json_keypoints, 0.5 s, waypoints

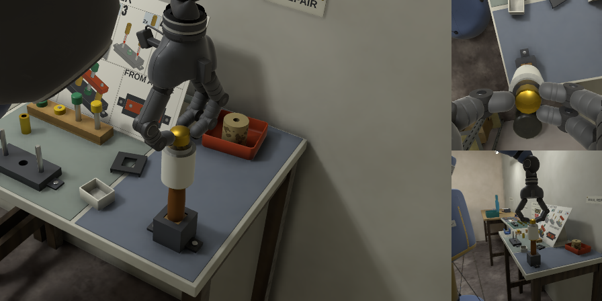R 703 -92 225, 0 0 -100, 93 38 0, 26, tips 0 -25 158, 15 23 160, -15 23 160. Base. Camera 416 -749 756, 39 69 -61, 90 -43 9
{"arm": {"points": [702.6, -92.5, 345.3, 681.5, -100.9, 225.3, 724.2, -83.5, 225.4], "thumb": [0.0, -25.5, 158.1], "index": [15.2, 23.2, 160.1], "middle": [-15.2, 23.0, 160.2]}, "base": [0.0, 0.0, 0.000]}

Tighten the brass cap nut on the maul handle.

{"arm": {"points": [703.1, -93.9, 345.3, 695.1, -119.2, 225.4, 711.4, -68.9, 225.3], "thumb": [0.0, -28.6, 158.0], "index": [15.2, 27.2, 160.1], "middle": [-15.2, 26.2, 160.2]}}
